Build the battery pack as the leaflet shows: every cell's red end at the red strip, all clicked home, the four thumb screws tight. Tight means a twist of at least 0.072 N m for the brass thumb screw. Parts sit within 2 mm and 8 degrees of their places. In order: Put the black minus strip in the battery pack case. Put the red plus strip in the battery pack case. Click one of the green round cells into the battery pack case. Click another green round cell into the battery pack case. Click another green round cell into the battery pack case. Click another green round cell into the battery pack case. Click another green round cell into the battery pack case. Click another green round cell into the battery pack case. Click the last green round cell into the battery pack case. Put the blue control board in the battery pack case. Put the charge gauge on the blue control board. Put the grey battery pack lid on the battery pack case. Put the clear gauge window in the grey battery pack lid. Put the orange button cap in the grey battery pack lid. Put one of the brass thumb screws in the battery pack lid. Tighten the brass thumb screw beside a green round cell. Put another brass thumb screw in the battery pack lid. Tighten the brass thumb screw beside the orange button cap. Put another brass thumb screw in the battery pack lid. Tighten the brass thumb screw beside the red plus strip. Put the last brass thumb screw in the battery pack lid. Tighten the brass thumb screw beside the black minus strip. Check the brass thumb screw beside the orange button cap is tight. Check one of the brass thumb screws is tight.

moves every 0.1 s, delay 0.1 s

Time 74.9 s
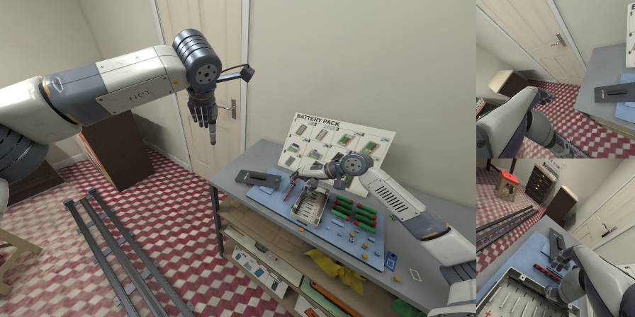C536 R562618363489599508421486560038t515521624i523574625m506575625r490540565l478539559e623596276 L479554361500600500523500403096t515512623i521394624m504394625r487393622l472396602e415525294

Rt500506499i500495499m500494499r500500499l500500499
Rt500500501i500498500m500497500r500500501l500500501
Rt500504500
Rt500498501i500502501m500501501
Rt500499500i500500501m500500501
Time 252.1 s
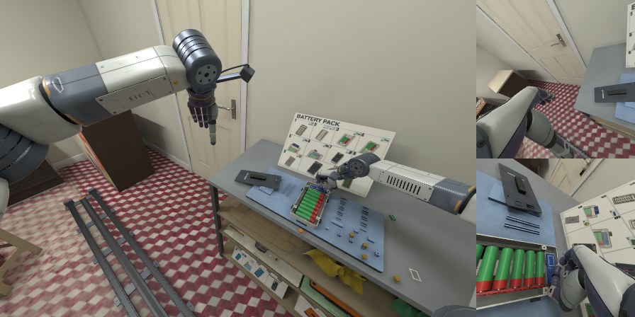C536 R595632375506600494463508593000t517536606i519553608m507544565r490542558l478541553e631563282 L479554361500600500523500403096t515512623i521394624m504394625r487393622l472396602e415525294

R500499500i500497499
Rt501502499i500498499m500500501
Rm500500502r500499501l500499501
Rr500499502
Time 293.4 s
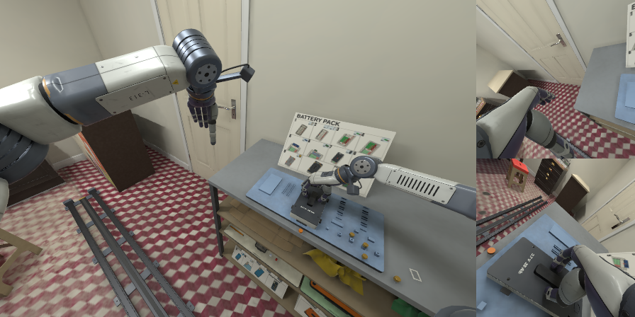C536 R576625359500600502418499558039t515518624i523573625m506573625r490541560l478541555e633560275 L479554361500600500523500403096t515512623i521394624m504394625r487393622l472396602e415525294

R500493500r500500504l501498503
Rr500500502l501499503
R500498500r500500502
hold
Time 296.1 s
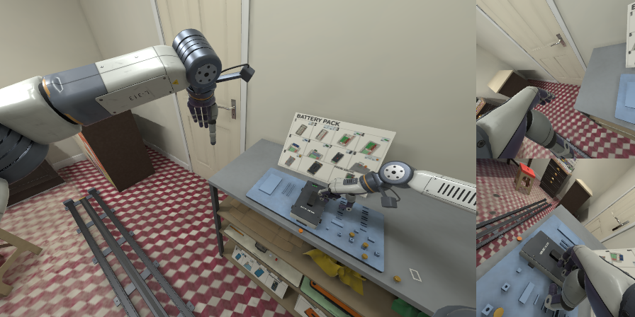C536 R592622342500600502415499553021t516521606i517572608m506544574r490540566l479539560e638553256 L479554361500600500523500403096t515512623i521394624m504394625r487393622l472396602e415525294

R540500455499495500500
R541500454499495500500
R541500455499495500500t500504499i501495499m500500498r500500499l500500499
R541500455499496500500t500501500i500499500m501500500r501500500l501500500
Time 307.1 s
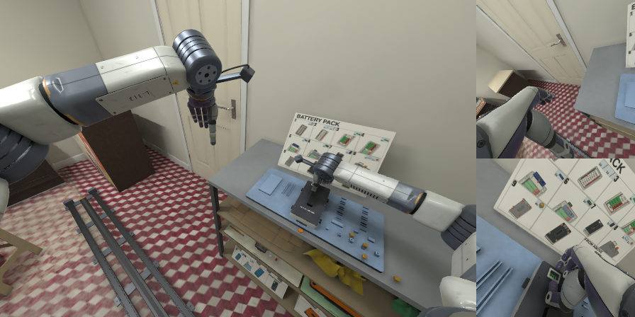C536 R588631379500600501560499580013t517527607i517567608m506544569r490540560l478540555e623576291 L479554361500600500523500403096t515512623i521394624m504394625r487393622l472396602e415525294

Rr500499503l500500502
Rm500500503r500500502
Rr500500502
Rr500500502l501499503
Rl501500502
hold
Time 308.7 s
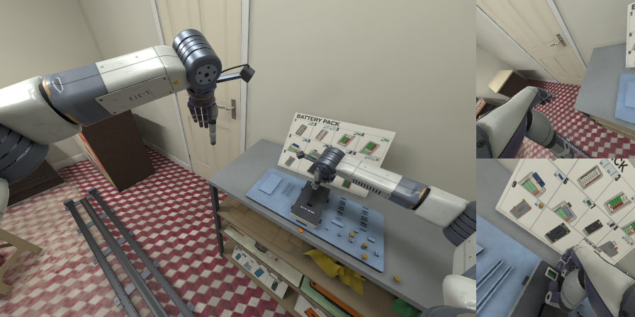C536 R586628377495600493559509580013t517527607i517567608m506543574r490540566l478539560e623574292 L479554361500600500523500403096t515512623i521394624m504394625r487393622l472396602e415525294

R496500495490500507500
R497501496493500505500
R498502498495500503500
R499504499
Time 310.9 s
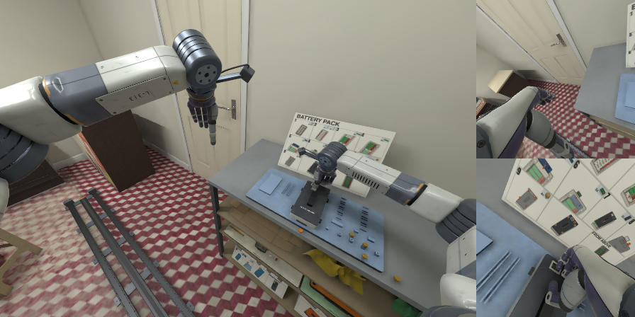C536 R585629375486597481558524578013t517527607i517568609m506543574r490540566l478539560e622575294 L479554361500600500523500403096t515512623i521394624m504394625r487393622l472396602e415525294

R500493497502500498500
R499495495505500496500i500498499
R498497493507500495500i501497498
R497498492509500494500t500501500
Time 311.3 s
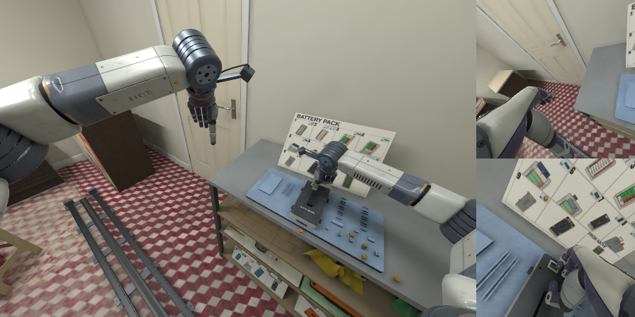C536 R584627373491599488559515579013t517527607i517567608m506543574r490540566l478539560e623574292 L479554361500600500523500403096t515512623i521394624m504394625r487393622l472396602e415525294

R497499492509500494500
R497500493508500494500
R499500494506500495500
R499500496504500497500
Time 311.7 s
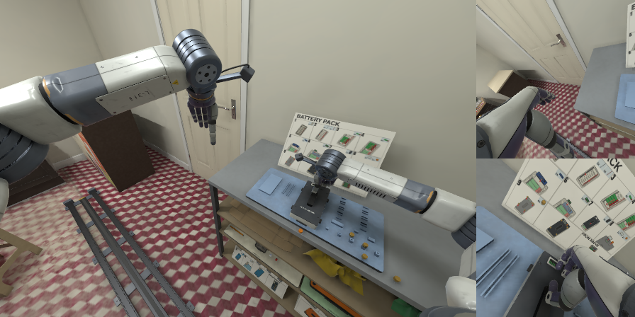C536 R584626371498600497560503580012t517528607i518567608m506543574r490540566l478539560e625573289 L479554361500600500523500403096t515512623i521394624m504394625r487393622l472396602e415525294

R499500498502500498500
R499500499
R500500500501500499500
hold
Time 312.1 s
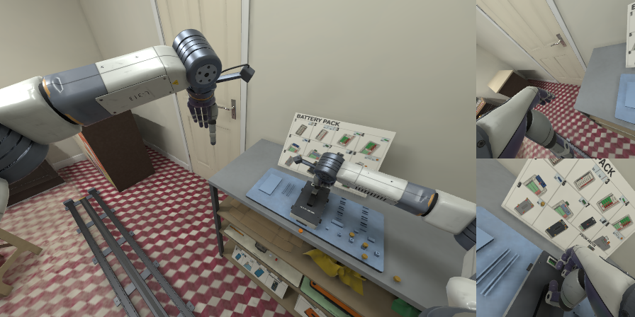C536 R584626370500600500560500580012t517528607i518567608m506543574r490540566l478539560e625573289 L479554361500600500523500403096t515512623i521394624m504394625r487393622l472396602e415525294

hold
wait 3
R500499500
R500497499500499500500
R499492499500497500500
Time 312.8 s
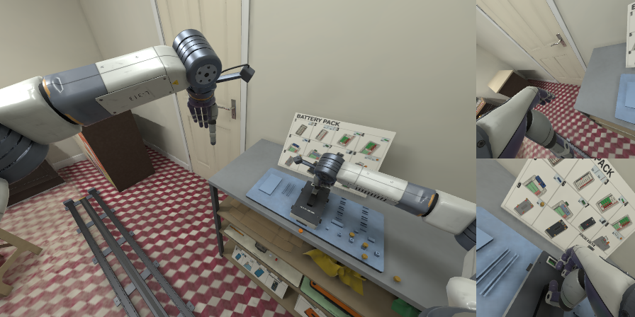C536 R584626370501600500560500580012t517528607i518567608m506543574r490540566l478539560e625573288 L479554361500600500523500403096t515512623i521394624m504394625r487393622l472396602e415525294

R498490498500494500500
R497491496500488500500
R497495494500482500500
R496498492500475500500
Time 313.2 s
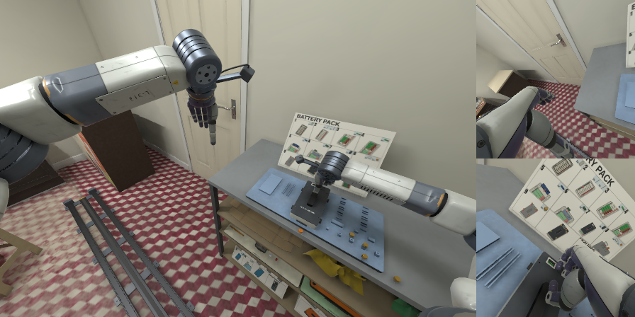C536 R583623369501600500547500588012t517528607i518567608m506543574r490540566l479539560e628570285 L479554361500600500523500403096t515512623i521394624m504394625r487393622l472396602e415525294

R494500491499470501500
R493500489500464501500
R492500488500460501500
R492500486500458500500
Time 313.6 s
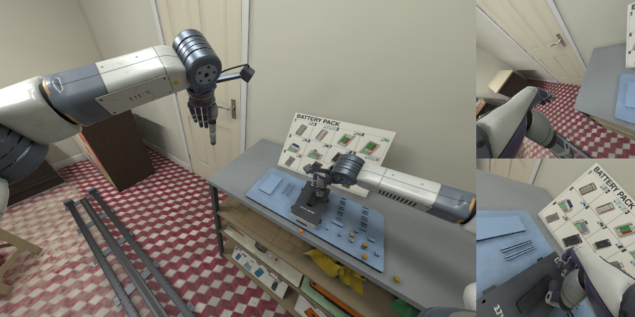C536 R580623364501600500496500600012t517528607i518567608m506543574r490540566l479539560e633564277 L479554361500600500523500403096t515512623i521394624m504394625r487393622l472396602e415525294

R492499486500457500500
R492500487500458501500
R492500488500458501500
R492500488500458501500
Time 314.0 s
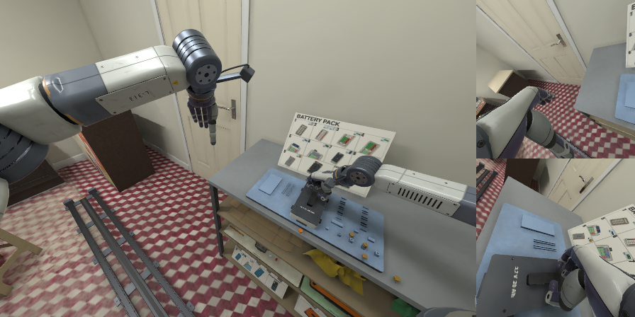C536 R577623360501600500449501586012t517528607i518567608m506543574r490540566l479539560e635560272 L479554361500600500523500403096t515512623i521394624m504394625r487393622l472396602e415525294

R492500487500457501500
R491500487500457501500
R491500487500456501500
R491500487499457500500
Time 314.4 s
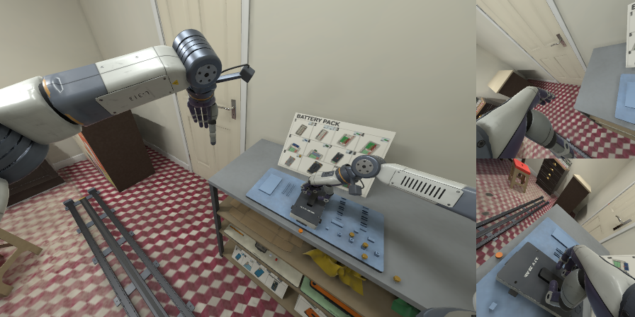C536 R574623355500600501411500545012t517528607i518567608m506543574r490540566l479539560e633562275 L479554361500600500523500403096t515512623i521394624m504394625r487393622l472396602e415525294

R491500487499457500500e490514522
R491500487499457500500
R491500487500457500500
R491501487500457500500
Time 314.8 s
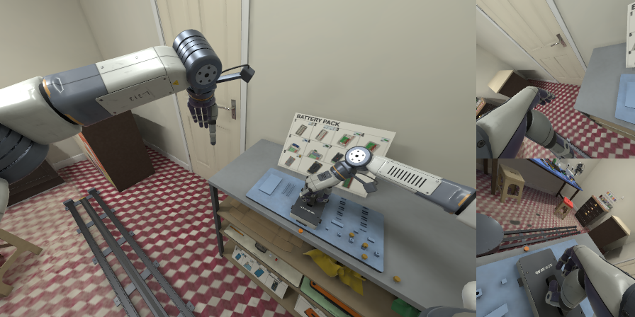C536 R570623349500600501401500488012t517528607i518567608m506543574r490540566l479539560e629568283 L479554361500600500523500403096t515512623i521394624m504394625r487393622l472396602e415525294

R492501487500457499500
R492500487499457499500
R492500487499457499500
R492500487499458499500
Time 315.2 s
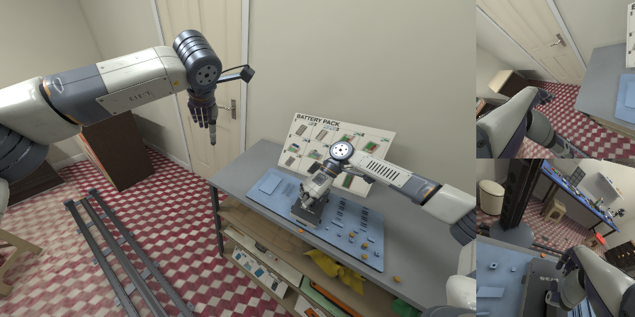C536 R567623344499600501423500436012t517528607i518567608m506543574r490540566l479539560e623574293 L479554361500600500523500403096t515512623i521394624m504394625r487393622l472396602e415525294

R492501487500457499500e482507522
R492501487500457499500e483505520
R491500487500457499500e484495521
R491500487500458499500e486486520
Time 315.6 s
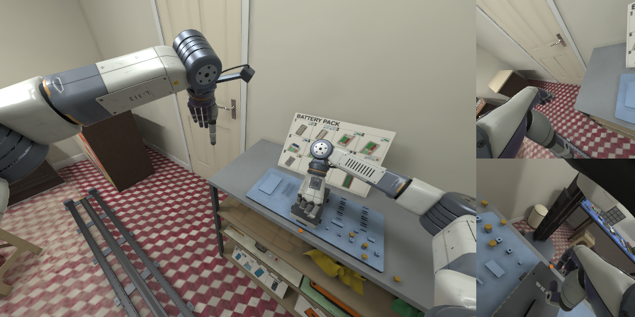C536 R564623339499600501471500404012t517528607i518567608m506543574r490540566l479539560e616575301 L479554361500600500523500403096t515512623i521394624m504394625r487393622l472396602e415525294

R491500488500458499500e488477519
R491500487499458500500e488475518
R491500487499458500500e489473516
R492499487500459500500e489473514
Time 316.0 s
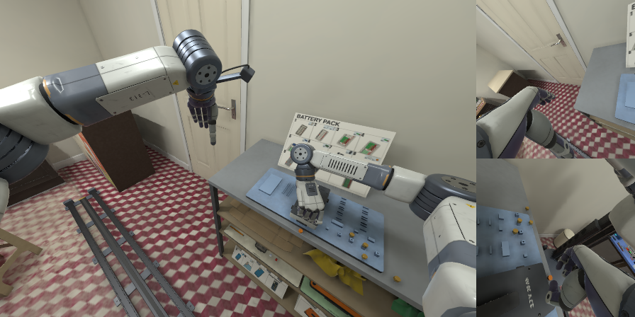C536 R560623334499600500527500404012t517528607i518567608m506543574r490540566l479539560e612565307 L479554361500600500523500403096t515512623i521394624m504394625r487393622l472396602e415525294

R493500488500461500500e488474513
R493501489500465500500e489475512
R494503490499471499500e489479509
R496510494500479499500e490485508
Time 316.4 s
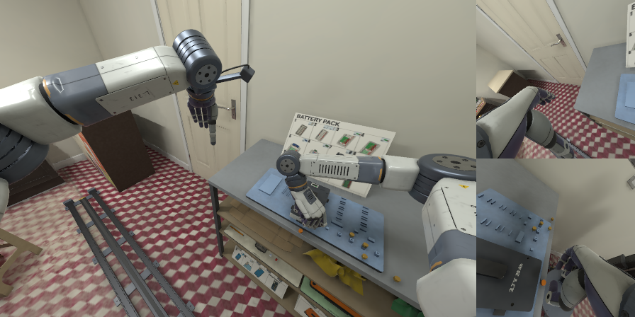C536 R558623330500600500569500427012t517528607i518567608m506543574r490540566l479539560e607556312 L479554361500600500523500403096t515512623i521394624m504394625r487393622l472396602e415525294

R497518496500487500500e492497506
R499526498500494500500e494506505
R500528499
R500523500
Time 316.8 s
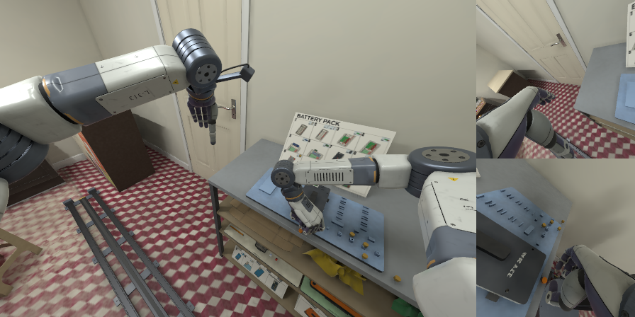C536 R557632328500600500577500436012t517528607i518567608m506543574r490540566l479539560e605557314 L479554361500600500523500403096t515512623i521394624m504394625r487393622l472396602e415525294

R500516500
R500508500
R500504500
hold
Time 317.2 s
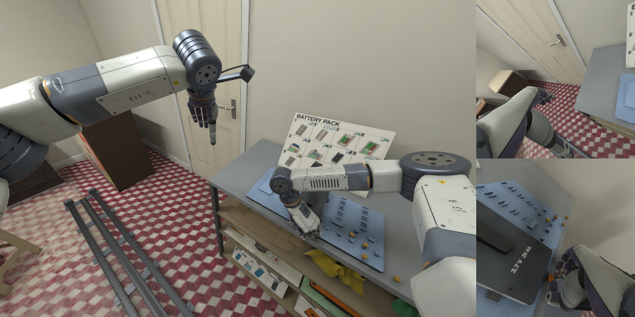C536 R557636329500600500577500436012t517528607i518567608m506543574r490540566l479539560e604559314 L479554361500600500523500403096t515512623i521394624m504394625r487393622l472396602e415525294

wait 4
R500501500
R499503500
R499506500
R499509500500499500500
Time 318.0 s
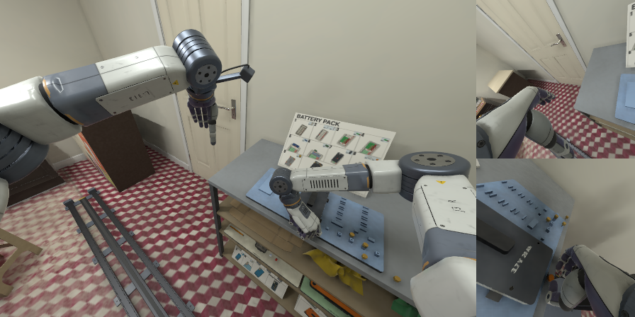C536 R557637329500600500577500436012t517528607i518567608m506543574r490540566l479539560e603559315 L479554361500600500523500403096t515512623i521394624m504394625r487393622l472396602e415525294

R499510500
R499509500
R500505500
hold
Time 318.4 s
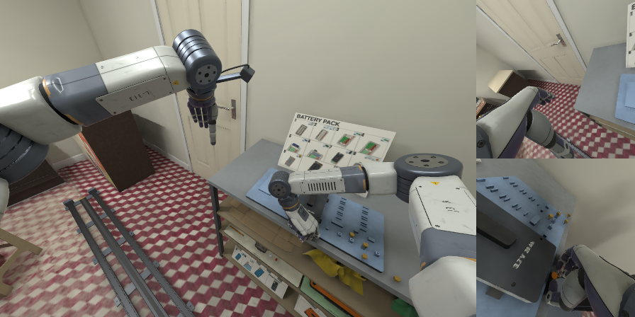C536 R557641329500600500578500437012t517528607i518566608m506543574r490540566l479539560e603561315 L479554361500600500523500403096t515512623i521394624m504394625r487393622l472396602e415525294

R500501500
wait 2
Rt500503500i500495501
hold
Rt500503500i500495500
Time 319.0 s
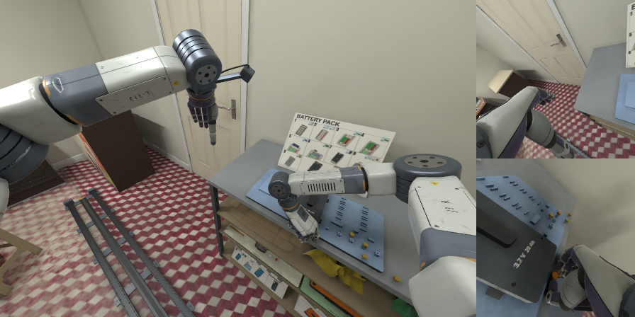C536 R557641329500600500578500437008t517530607i518563608m506543574r490540566l479539560e603561315 L479554361500600500523500403096t515512623i521394624m504394625r487393622l472396602e415525294

Rt500503500i500495500
Ri500495500
Rt500503500i500495501
Rt500501500i500499500
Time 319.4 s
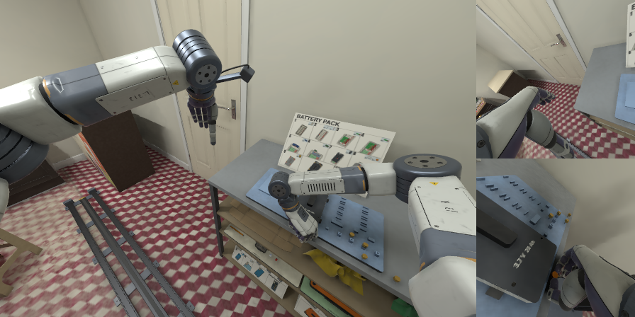C536 R557641329500600500578500437003t517532607i518558608m506543574r490540566l479539560e603561315 L479554361500600500523500403096t515512623i521394624m504394625r487393622l472396602e415525294

Rt500501499i500499499m500500499l500500499
Rt501502498i501497498m500500497r500500497l501500497
hold
Rt501503499i501496499m500500497r500500497l501500497
Rt500503499m500500497r500500497l500500498
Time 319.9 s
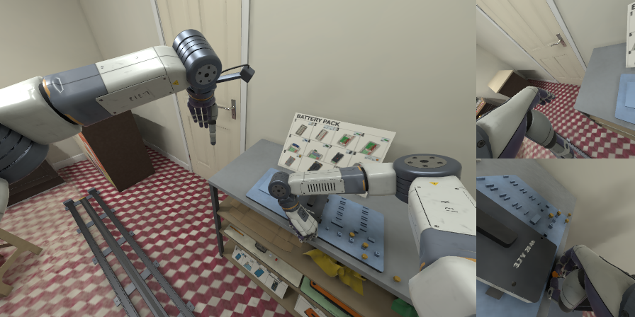C536 R557641329500600500578500437002t518533606i519558607m506543571r491540563l479539557e603561315 L479554361500600500523500403096t515512623i521394624m504394625r487393622l472396602e415525294

Ri500496499m500500497l500500498
Rm500500497r500500497l500500498
Rm500500497r500501498l500501498
hold
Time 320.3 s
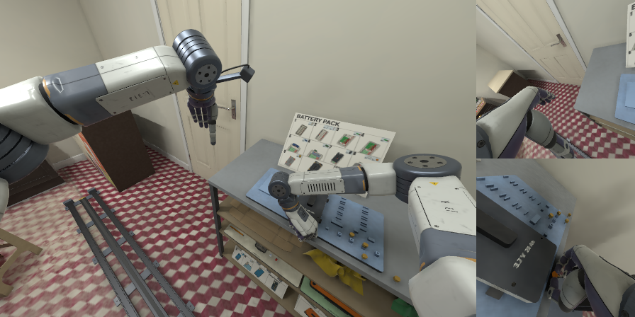C536 R557641329500600500578500437002t518533606i518558608m507544567r491540559l479540554e603561315 L479554361500600500523500403096t515512623i521394624m504394625r487393622l472396602e415525294

R500500500m500501498r499501499l500501498
R500499500
R500495500
R500492500t500502499i501497499r500502499
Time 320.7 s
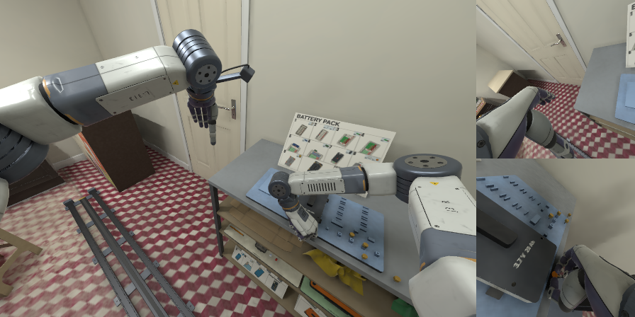C536 R557640328500600500578500437002t518533606i518558608m507545565r490541558l478541552e603561315 L479554361500600500523500403096t515512623i521394624m504394625r487393622l472396602e415525294

R500487500t500501499m500500501r500501500l500500501
R500483500m500499502r500500501l500500502
R500477501r500500502
R500473501
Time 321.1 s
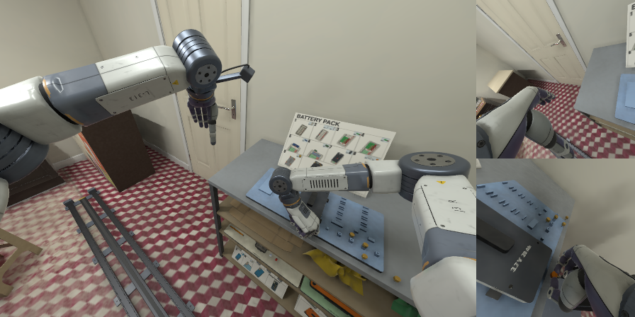C536 R557634329500600500578500437002t518533606i519558608m507544567r490541559l478541554e604558314 L479554361500600500523500403096t515512623i521394624m504394625r487393622l472396602e415525294

R501471501500502500500e505484496
R502473501500505500500e503480497
R503481503499512500500e503482497
R505491506499519500500e503491497
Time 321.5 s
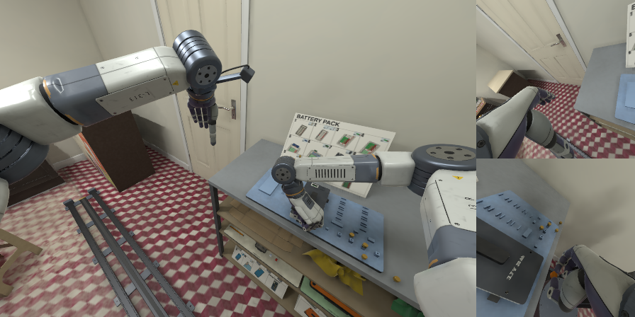C536 R557624329500600500573500432002t518533606i519558608m507544567r490542560l478541554e606552313 L479555361500600500523500403096t515512623i521394624m504394625r487393622l472396602e415525294

R508497510500527500500e507498494
R510499512500533500500e510503492
R511500513500538500500e512504490
R512500514500541500500e513504489
